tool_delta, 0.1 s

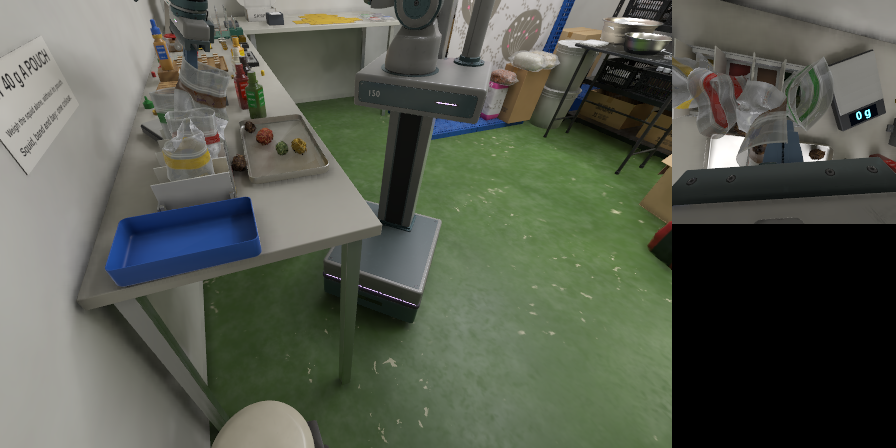R -321 204 725, -27 96 4, -53 -18 83, 0. Base. Camera 1236, 0 66 75, 100 0 0

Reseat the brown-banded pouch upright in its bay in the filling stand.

R500500500500500500499 B500500500
